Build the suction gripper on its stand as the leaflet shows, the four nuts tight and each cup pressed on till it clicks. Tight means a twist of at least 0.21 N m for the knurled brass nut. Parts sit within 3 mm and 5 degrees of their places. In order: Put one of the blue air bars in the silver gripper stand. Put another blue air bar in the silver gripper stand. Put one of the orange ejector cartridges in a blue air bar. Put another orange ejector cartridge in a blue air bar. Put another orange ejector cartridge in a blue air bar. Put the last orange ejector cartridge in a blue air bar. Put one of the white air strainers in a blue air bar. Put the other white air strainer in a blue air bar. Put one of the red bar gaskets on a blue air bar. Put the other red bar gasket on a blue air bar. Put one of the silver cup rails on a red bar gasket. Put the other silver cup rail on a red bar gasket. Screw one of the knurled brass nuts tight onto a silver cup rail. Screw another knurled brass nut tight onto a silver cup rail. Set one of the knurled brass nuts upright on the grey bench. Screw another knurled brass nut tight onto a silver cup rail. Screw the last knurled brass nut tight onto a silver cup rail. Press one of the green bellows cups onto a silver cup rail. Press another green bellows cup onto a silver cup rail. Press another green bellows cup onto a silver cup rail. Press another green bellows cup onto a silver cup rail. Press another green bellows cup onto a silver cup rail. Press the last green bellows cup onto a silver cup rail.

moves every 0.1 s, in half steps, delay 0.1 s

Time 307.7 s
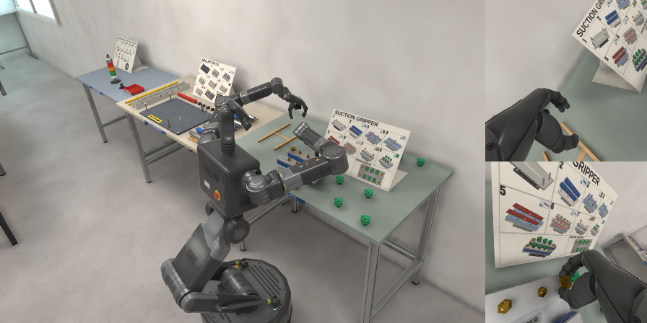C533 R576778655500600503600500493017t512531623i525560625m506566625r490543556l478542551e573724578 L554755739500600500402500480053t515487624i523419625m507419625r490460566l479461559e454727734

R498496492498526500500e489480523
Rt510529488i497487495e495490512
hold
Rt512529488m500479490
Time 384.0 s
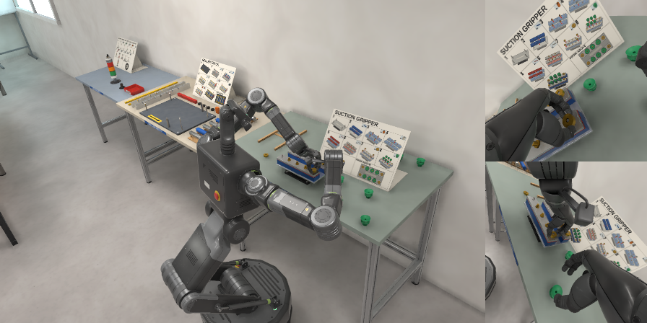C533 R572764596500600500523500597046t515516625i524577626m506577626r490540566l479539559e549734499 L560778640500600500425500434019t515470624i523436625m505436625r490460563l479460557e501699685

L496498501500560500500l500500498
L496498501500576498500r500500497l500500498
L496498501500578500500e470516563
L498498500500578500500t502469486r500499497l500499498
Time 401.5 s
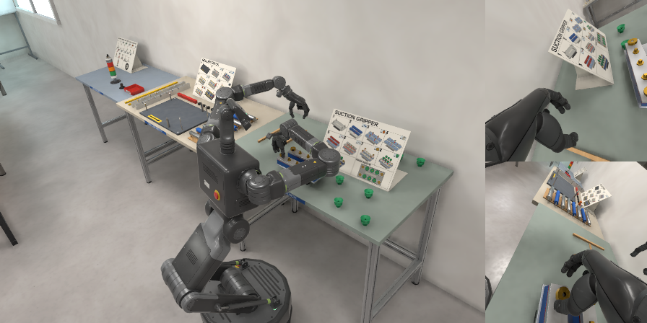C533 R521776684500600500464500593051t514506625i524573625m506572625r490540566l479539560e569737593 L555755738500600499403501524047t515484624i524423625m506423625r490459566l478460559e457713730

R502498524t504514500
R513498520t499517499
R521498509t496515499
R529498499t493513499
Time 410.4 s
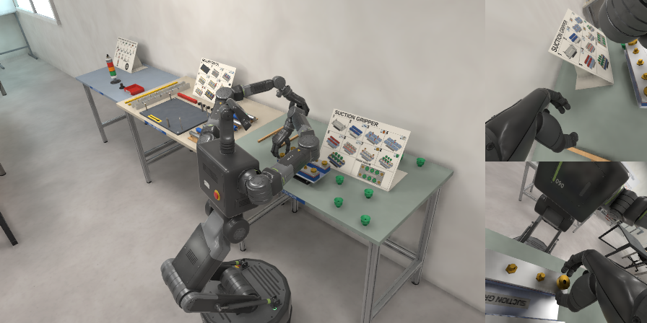C533 R526777679500600500410500456037t515520624i524573625m506573625r490540566l479539560e552733618 L555755739500600499403501524047t515484624i524423625m506423625r490459566l478460559e457713730

Rt500504500i500495500m500496500
Rm500495500
Rt500504500i500495500
Rt500504500i500495500m500495500
Rt500504500i500495500m500495500
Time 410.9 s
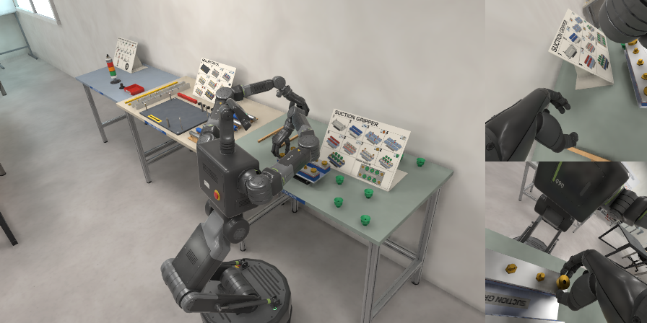C533 R526777679500600500410500456029t515524624i524568625m506568625r490540566l479539560e552733618 L555755739500600499403501524047t515484624i524423625m506423625r490459566l478460559e457713730

Rt500504500i500495500m500495500
Rt500499500m500495500
Rt500503499m500499499
Rt502517495i499491497m500493497r500500498l500500498
R501498498t503530489i498486494m499488494r500500497
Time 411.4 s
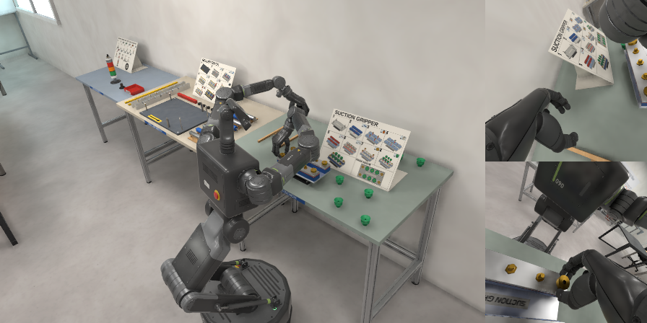C533 R525777679500600500410500456023t515525624i524564626m506563626r490540566l479539560e552733618 L555755739500600499403501524047t515484624i524423625m506423625r490459566l478460559e457713730

R501498498500512500500t504535486i497482493m499485493l501500497
R499496496500540500500r500500497
R499496496502564500500m499485493r500500497l501501498e545494446
R499496496502576500500l501500498
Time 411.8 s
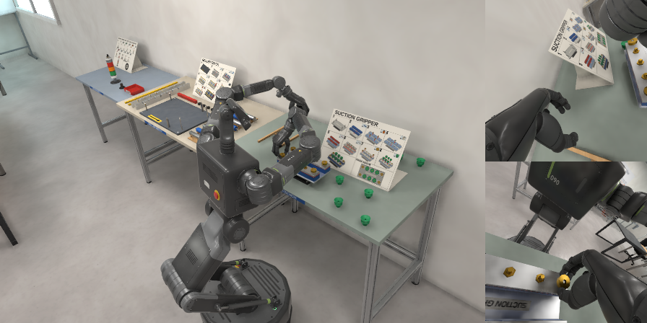C533 R526777679500600500406500467019t514529624i524563625m506562624r490540563l479539557e554734615 L555755739500600499403501524047t515484624i524423625m506423625r490459566l478460559e457713730

R499496496500578500500r500500497l500500498
R499496496500578502500
R499496496500578502500t507532486i497482493r500501497l500500498e536482436
R499496496502580500500
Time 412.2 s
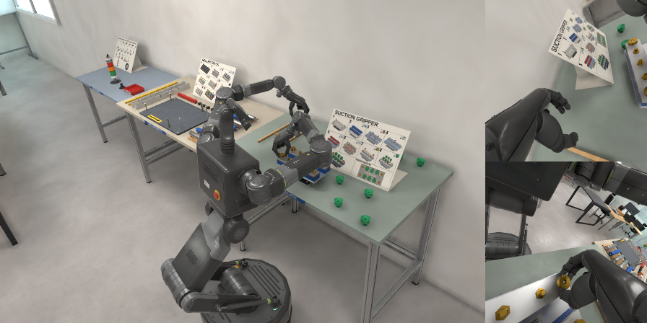C533 R526777679500600499402500520018t513529624i524563625m505562624r490540560l479540555e564732602 L555755739500600499403501524047t515484624i524423625m506423625r490459566l478460559e457713730

R497496497502578500500r500501498l500501498e520454444
R497496497502578500500
R499496496500578500500
R499496496500578500500r499501499l500501499e483410473
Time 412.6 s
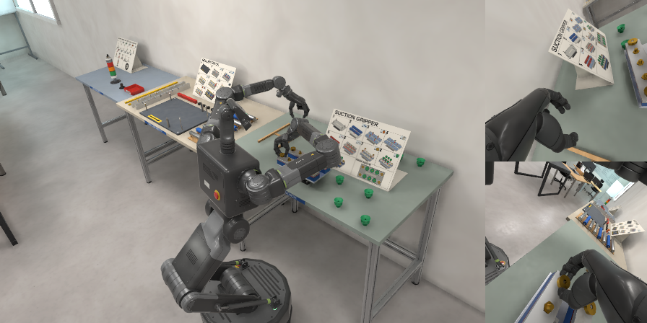C533 R526777679500600500428500569018t513529624i524563625m505562624r491541557l479540552e568723590 L555755739500600499403501524047t515484624i524423625m506423625r490459566l478460559e457713730

R497496497502576500500
R497496497502570500500e440378506
R497496497500568500500t508532486i497481493r500501499l500501499
R499496496500566498500e418400528
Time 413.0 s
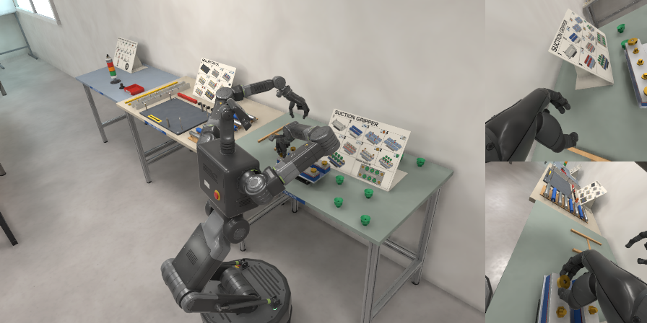C533 R526777679499600500473500596018t513529624i524563625m505562625r490542557l478541552e562703587 L555755739500600499403500524047t515484624i524423625m506423625r490459566l478460559e457713730

R499496496500564498500e444446526
R497496497500568498500e475488526
R497496497500574498500e483504533
R498496499500576498500
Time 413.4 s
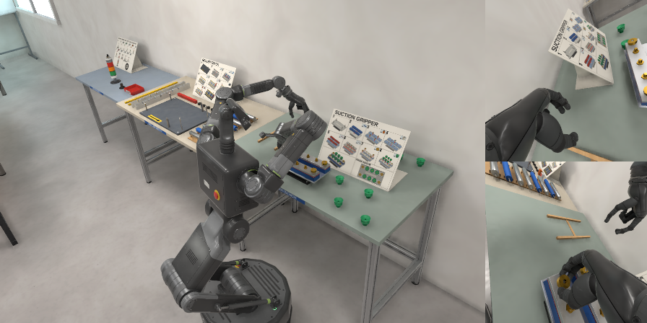C533 R526777679499600500520500598018t514530623i524564625m505562625r490542556l478542551e551690592 L555755739500600499403501524047t515484624i524423625m506423625r490459566l478460559e457713730

R498496499500578498500e463496550
R498496499500562498500e477508542
R498496499500532498500
R498496499500510498500
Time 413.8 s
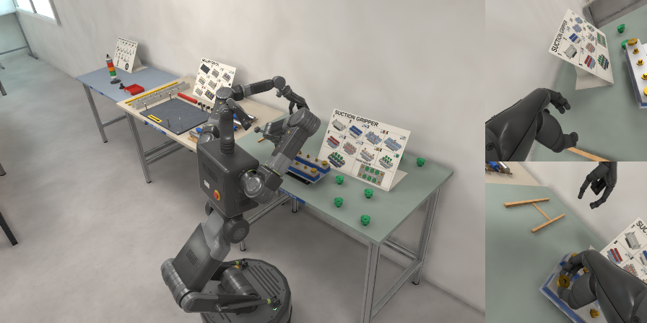C533 R526777679499600500566500575018t514530624i525564626m505562624r490542556l478542551e546690600 L555755739500600499403501524047t515484624i524423625m506423625r490459566l478460559e457713730

hold
hold
R498492499t503517495i498489497m500492497e506508501
R498490499t500499500i500499500m500499500e512512499
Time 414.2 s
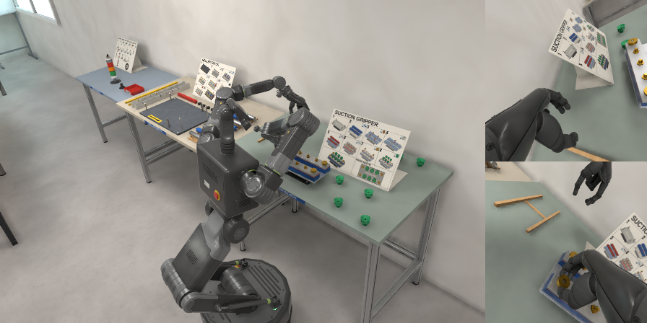C533 R526777679500600500569500572018t514530624i525564626m505562624r490542556l478542551e545690601 L555755739500600499403500524047t515484624i524423625m506423625r490459566l478460559e457713730

R498490499i500501500m500501500e515516501
R498488499t500499500i500501500m500501500e513514501
R498490499t500499499i500502499m500502499
R498490500500492500500t500498499i500502499m500502499
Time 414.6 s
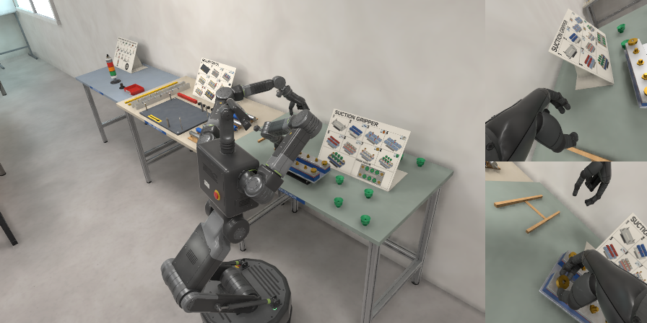C533 R526776679500600500569500572023t514527624i525566626m505564625r490542556l478542551e548693600 L555755739500600499403501524047t515484624i524423625m506423625r490459566l478460559e457713730

R500494500500456500500t501492500i499508499m500508499r500500503l501498502
R501494498500418500500t501494501i499507500m501509500r500499503l500499502
R503496495500406500500i499505500r500498507l500499504e556534443
R501496496500412500500m501502501r500500504l500499503
